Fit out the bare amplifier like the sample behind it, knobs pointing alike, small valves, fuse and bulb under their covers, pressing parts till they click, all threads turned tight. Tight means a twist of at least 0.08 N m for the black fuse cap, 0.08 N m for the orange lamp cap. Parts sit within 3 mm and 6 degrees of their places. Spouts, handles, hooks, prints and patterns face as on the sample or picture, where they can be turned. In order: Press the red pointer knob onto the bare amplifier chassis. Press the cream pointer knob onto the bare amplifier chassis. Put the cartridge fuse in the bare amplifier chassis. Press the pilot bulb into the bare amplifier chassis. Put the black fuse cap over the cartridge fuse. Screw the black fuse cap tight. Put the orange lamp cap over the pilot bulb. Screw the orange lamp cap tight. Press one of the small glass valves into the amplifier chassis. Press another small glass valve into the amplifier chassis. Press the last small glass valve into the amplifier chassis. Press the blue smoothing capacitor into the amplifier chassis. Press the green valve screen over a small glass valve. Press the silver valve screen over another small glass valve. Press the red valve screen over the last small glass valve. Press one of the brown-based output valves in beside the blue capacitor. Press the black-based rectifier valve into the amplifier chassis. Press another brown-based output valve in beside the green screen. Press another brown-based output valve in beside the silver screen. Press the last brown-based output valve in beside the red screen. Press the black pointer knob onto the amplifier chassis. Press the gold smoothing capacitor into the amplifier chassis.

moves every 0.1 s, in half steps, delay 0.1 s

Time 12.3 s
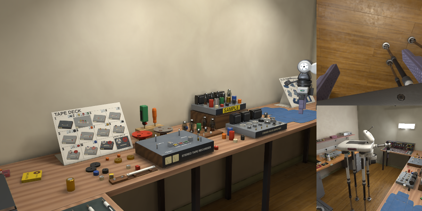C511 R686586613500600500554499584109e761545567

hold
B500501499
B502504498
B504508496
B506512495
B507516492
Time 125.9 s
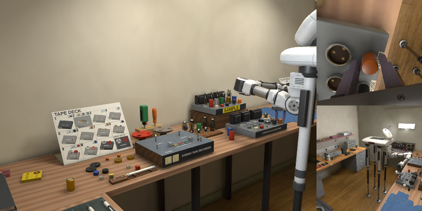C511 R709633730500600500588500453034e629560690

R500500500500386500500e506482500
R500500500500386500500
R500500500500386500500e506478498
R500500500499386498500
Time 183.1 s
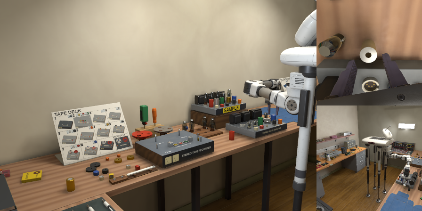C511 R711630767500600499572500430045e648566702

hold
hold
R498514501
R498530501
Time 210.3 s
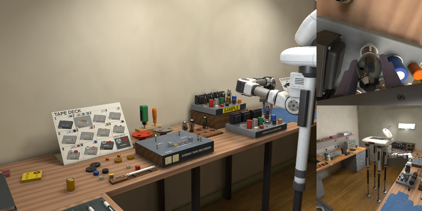C511 R696624756499600498589500454035e633562693

R498532501
R498538501e501508502
R498540501e501510502
hold
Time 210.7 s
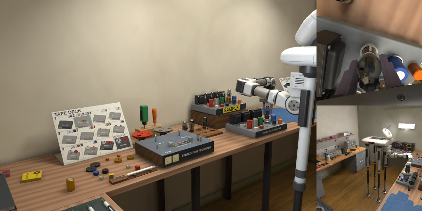C511 R696624756500600499589500453035e632562693

hold
hold
R499524503
R501508502
R501490502
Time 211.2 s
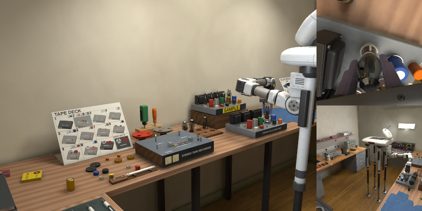C511 R696624756500600499588500453035e632562693

R501478502
R501476502
R500486500
hold
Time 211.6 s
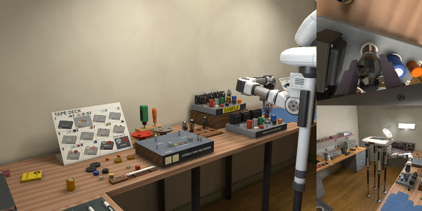C511 R696621756499600498589500454035e633561693

hold
hold
R500510500496500502500
R499520498495500504500
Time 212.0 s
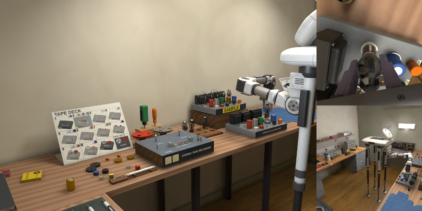C511 R696621756499600498589500454035e633560693

R500524500
R500518500e503502503
R500518500e501504502
R500522500e501504502
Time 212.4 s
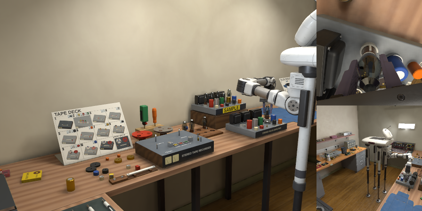C511 R696624756497600496589500454035e634562694

R498532501
R498538501
R498540501
hold
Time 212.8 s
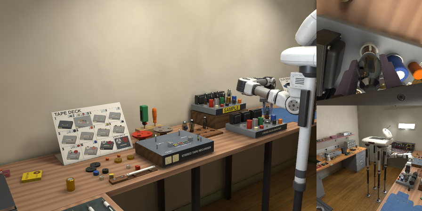C511 R696624756498600497589501453036e634562694

hold
hold
R501524502
R501508502
R501490502
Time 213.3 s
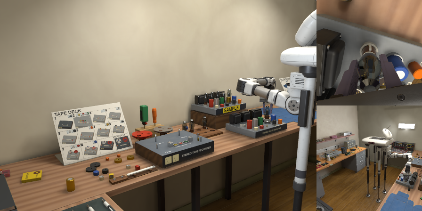C511 R696624756497600496589501454035e634562694

R501478502
R500476500
hold
R500498500
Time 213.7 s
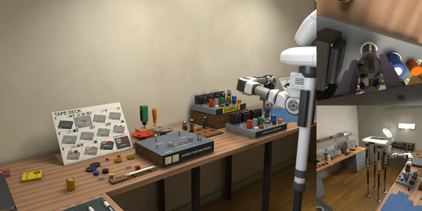C511 R696621756497600496589501454035e634561694

hold
hold
R500500500500516500500e499496498
R500500500500532500500
R500500500500542500500
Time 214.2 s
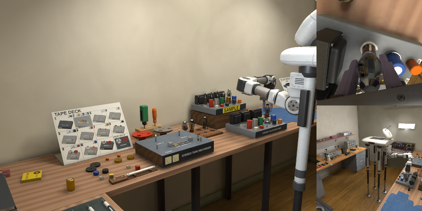C511 R696621756497600496587501451035e634560694

R500500500500544500500
R500500500500544500500
R500500500500542500500e500498500
R500500500500540500500
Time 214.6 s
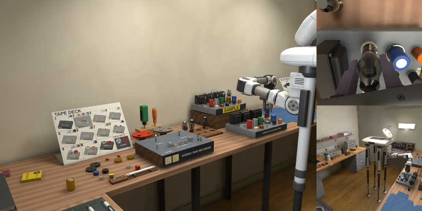C511 R696621756496600497569500427035e634561694

R498500501500542500500
R499502498500542500500
R500500500500542500500
R500500500500542500500e500498500
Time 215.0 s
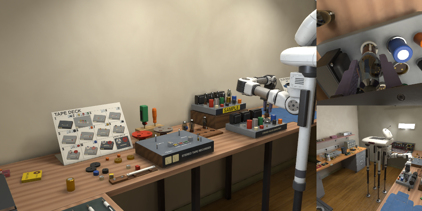C511 R696621756495600498545500411035e634562694

R500500500500542500500
R500500500500542500500
R500500500500542500500
R500500500500542500500
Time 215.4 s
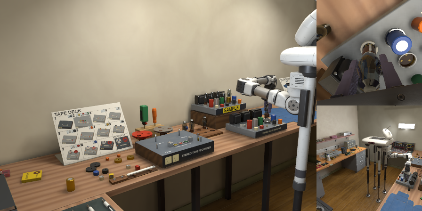C511 R696621756495600499518500402035e633562694

R500500500500542500500
R500500500500542500500e500500500
R500500500500540500500
R500500500500540500500
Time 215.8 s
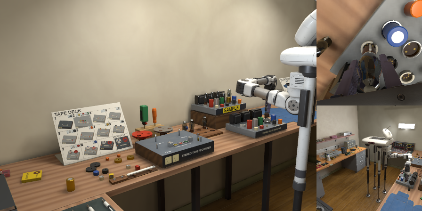C511 R696621756495600501488500401035e633563694

R500500500500542500500
R500500500500542500500e497502499
R500500500500542500500
R500500500500542500500
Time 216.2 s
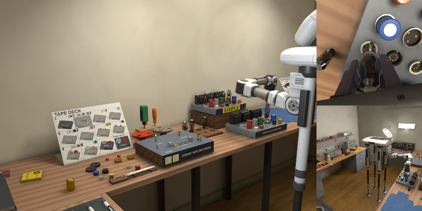C511 R696621756496600502460500408035e632564693

R500500500500540500500
R500500500500526500500e499494498
hold
hold
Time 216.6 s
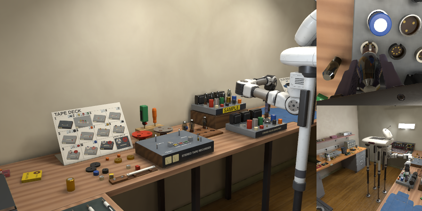C511 R696621756496600503438500421035e632564693

hold
R500508500501500502500
R500516500503500503500
R502522499503500503500
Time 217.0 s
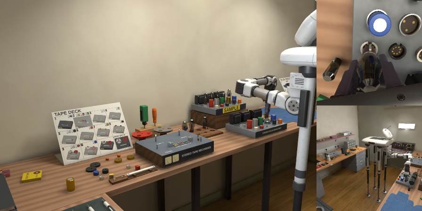C511 R696622756496600503438500422035e632564693

R500520500
R500518500
R500520500
R500526500
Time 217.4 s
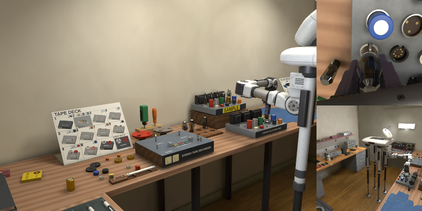C511 R696625756495600505438500422035e632565693

R500528500
R500528500
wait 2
R500510500
R500502500498500501511
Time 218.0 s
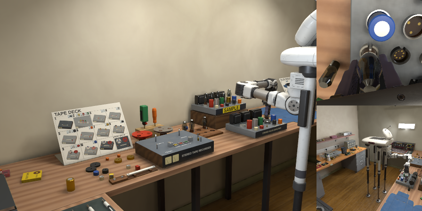C511 R696627756495600505438501422035e632567693

R500500500
R500500500500500500500
hold
hold
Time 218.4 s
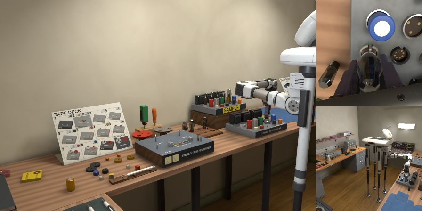C511 R696627756494600504438500422044e632567693

hold
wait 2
R500480500
R500456500
R500428500499500498500e506462498
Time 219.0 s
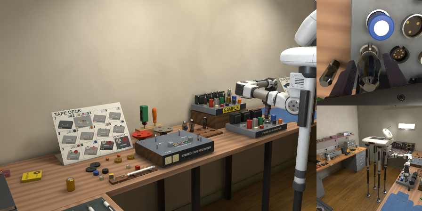C511 R696624756495600505438500422046e632566693

R500420500499496498500e507456497
R502434506499484498500e511462500
R503462507498470501495
R504482516498462501500
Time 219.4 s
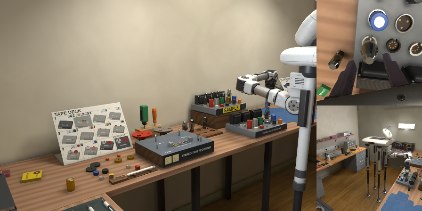C511 R696611756495600504444500417046e633559692

R506488519500460500500
R505492522499460498500
R507494523499460498500
R507498523499460498500e522494512
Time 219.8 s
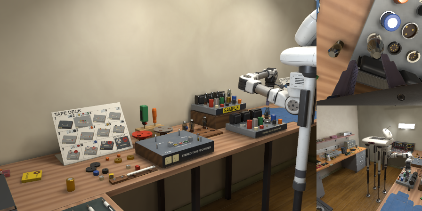C511 R697608760495600501468500405041e637557695

R507500523500460500500e522494511
R507500523502460499500e522494511
R507502523502460499500
R507502523500460500500
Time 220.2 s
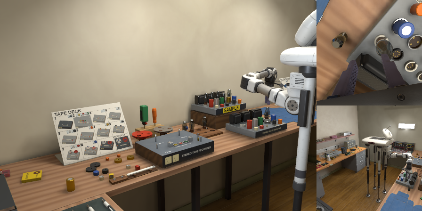C511 R698608765495600500496500400041e641557697

R505504524500460500500
R507506523499460498500
R505506524501460497500
R507508523502462499500e522500512
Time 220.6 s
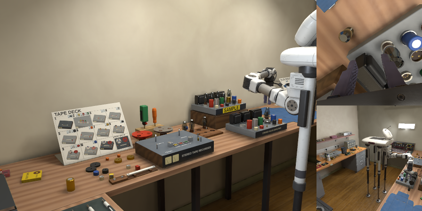C511 R700609770496600498524499403041e646557700

R507508523502462499500e522498511
R507508521500460500500e521502509
R507510521500460500500e521506509
R507512521502460499500e519506509
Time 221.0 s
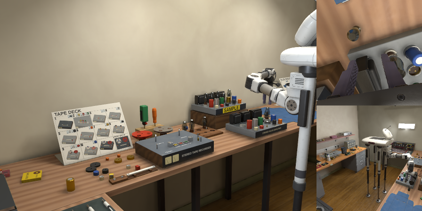C511 R701611774496600498549500413041e650558702

R507512521502460499500e519506509
R505512522502460499500e518506508
R506514519502460499500
R506516519502460499500
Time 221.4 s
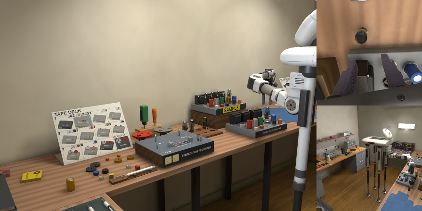C511 R702613778497600498571501430041e654559704

R505516517499462498500
R507518517499462498500
R506520515502460499500
R505520513503460501500
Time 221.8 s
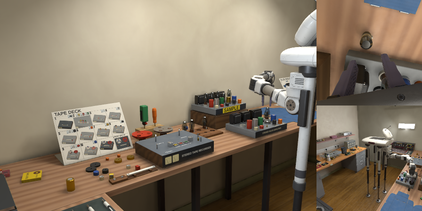C511 R703617782499600497587500451041e658562705

R503520512502460499500e508504503
R502522510502460499500e509504505
R501524508502460499500e503506501
R502524506502464499500
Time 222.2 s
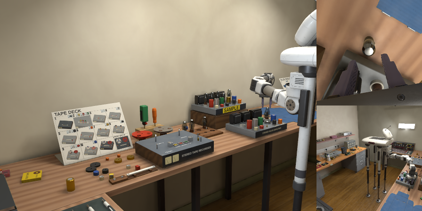C511 R704621784499600499597501478041e659563706

R500520504500466500500
R501518502500472500500
R501514502502478499500
R500508500502488499500
